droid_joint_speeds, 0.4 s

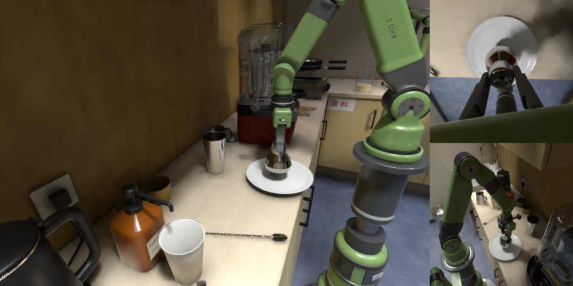R joints -6 20 131 -8 33 -19, 290 33 120, 0 1 -100, 28 -96 -1, 45. Camera 158 698 462, 43 -79 -43, -89 -46 -6

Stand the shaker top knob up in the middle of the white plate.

[0.01, 0.05, 0.05, 0.03, -0.12, 0.02, 0.71]
